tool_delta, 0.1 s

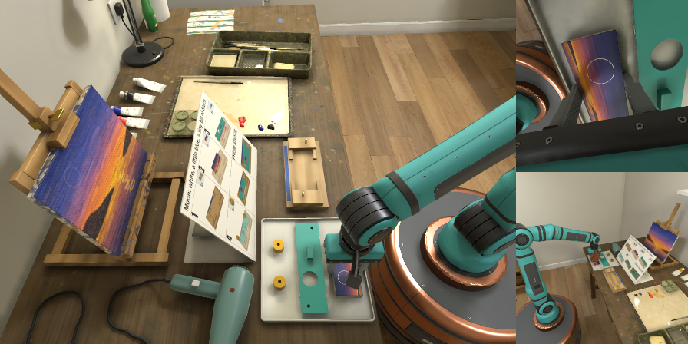R 171 744 310, 0 100 -1, -100 0 1, 57. Base. Camera 763, -3 78 62, 100 4 0

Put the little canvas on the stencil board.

R500500497500500500491 B500500500
